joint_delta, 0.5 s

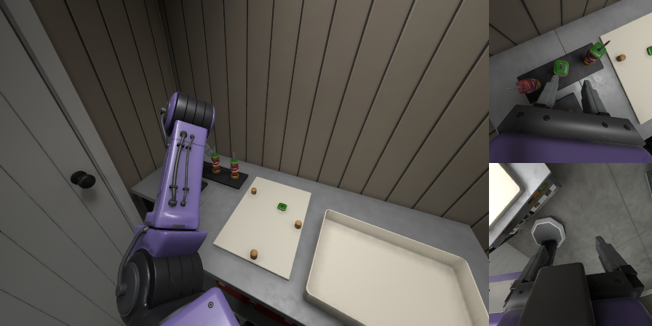R joints 170 75 46 105 42 164 135, 372 -403 357, 0 0 -100, 0 -100 0, 94. L joints 140 36 -69 68 83 -83 104, 371 744 179, 48 -5 -88, -11 -99 0, 45. Torso joints 749. Base. Head 55 36. Camera 99 72 620, 47 66 -59, 82 -58 0

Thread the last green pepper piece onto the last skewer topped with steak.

R499501501501500499501500 L506365613698512519282500 B500500500 E500500
